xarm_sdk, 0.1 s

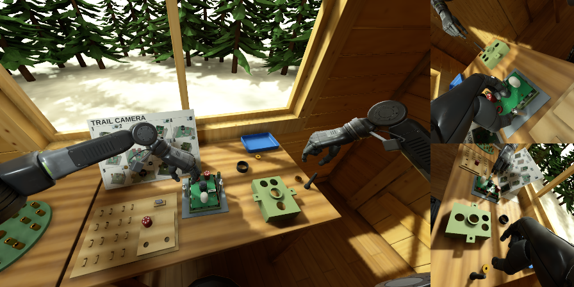R 376 -450 173, 0 1 -100, 49 87 1, 23, tips 15 20 125, 15 73 126, 6 44 74, -10 40 66, -21 39 59. L 442 12 109, 1 0 -100, 27 96 0, 39, tips 15 -20 124, 24 -74 125, 6 -74 125, -10 -40 66, -22 -39 59. Base. Camera 96 -21 566, 74 -17 -65, -22 -98 1
right.set_servo_cartesian([376.4, -449.8, 173.1, 179.5, 0.0, 150.5])
right.set_gripper_position(206)
right.move_thumb(14.8, 20.0, 124.7)
right.move_index(15.2, 73.0, 125.5)
right.move_middle(6.2, 43.6, 74.2)
right.move_ring(-10.3, 39.8, 65.8)
right.move_little(-21.2, 38.7, 59.4)
left.set_servo_cartesian([441.6, 12.1, 109.1, 179.8, 0.5, 164.1])
left.set_gripper_position(343)
left.move_thumb(15.3, -19.9, 124.1)
left.move_index(23.8, -73.7, 125.1)
left.move_middle(6.4, -73.5, 125.1)
left.move_ring(-9.9, -39.9, 65.8)
left.move_little(-21.6, -38.9, 59.4)
base.move(0.0, 0.0, 0.0)

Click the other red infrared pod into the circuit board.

right.set_servo_cartesian([376.4, -450.1, 173.0, 179.6, 0.0, 150.5])
right.move_thumb(15.0, 19.8, 124.8)
right.move_index(15.1, 72.2, 125.5)
right.move_middle(6.1, 43.8, 74.5)
right.move_little(-20.9, 38.6, 59.3)
left.set_servo_cartesian([409.3, 66.0, 102.2, 179.8, -0.1, 178.1])
left.set_gripper_position(345)
left.move_thumb(15.3, -19.7, 124.2)
left.move_index(23.7, -73.8, 125.1)
left.move_middle(6.4, -73.7, 125.0)
left.move_ring(-10.0, -40.2, 65.3)
left.move_little(-21.4, -39.0, 59.6)
base.move(0.1, -0.2, 0.0)
